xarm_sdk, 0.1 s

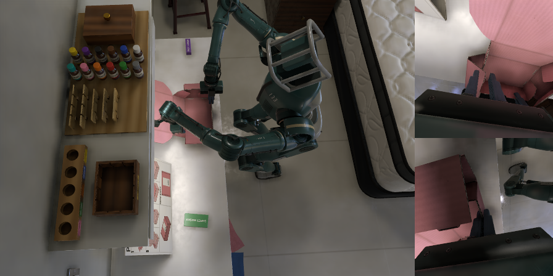R 376 -62 60, 1 29 -96, -100 2 0, 3. L 524 114 140, -22 0 -98, -2 -100 1, 23. Base. Camera 459 689 1514, -3 -35 -93, -100 6 1
right.set_servo_cartesian([375.6, -61.6, 59.8, 180.0, 16.9, -91.1])
right.set_gripper_position(20)
left.set_servo_cartesian([523.9, 113.7, 139.6, 179.5, 12.7, -1.2])
left.set_gripper_position(174)
base.move(0.0, 0.0, 0.0)

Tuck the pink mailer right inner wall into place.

right.set_servo_cartesian([375.7, -61.9, 58.5, 179.7, 17.0, -91.2])
right.set_gripper_position(25)
left.set_servo_cartesian([532.4, 106.3, 137.5, 179.1, 13.3, -1.2])
base.move(0.0, -0.1, 0.0)
